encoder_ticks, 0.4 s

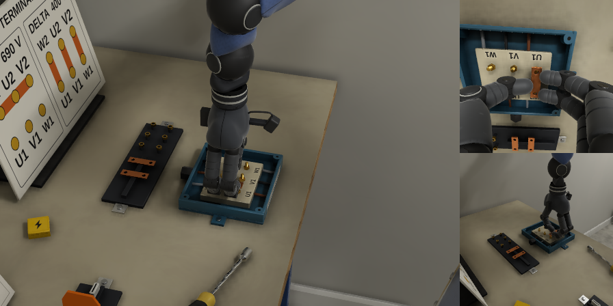R joints 109 35 -116 119 -70 7 56, 652 -148 839, -1 0 -100, -43 90 0, 8, tips 0 -16 159, 15 14 161, -15 14 160. Torso joints 592. Base. Camera -25 680 1718, 50 -62 -60, -77 -64 2
3293,2445,731,3406,1247,2127,2690,8,0,-16,159,15,14,161,-15,14,160,592,0,0,2048

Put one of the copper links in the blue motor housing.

3282,2458,732,3402,1261,2127,2677,0,0,-12,156,15,11,159,-15,11,159,591,0,0,2048
